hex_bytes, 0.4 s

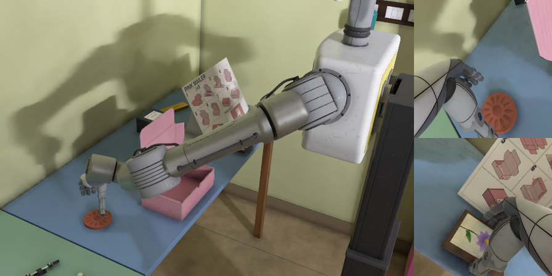R 177 1027 1724, -2 100 1, -91 -2 41, 84, tips 10 1 134, 25 101 136, 7 102 135, -11 102 131. L -329 967 1213, -1 100 2, 53 2 -85, 104, tips 9 10 133, 25 -112 135, 6 -112 135, -11 -113 131. Base. Camera 1051, 2 51 86, 100 -3 0

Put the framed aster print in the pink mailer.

8058005B880080080054180D8397F68007DF7F48007EA801800800800800800800800800800000800800800800800800800800800800800800800800800
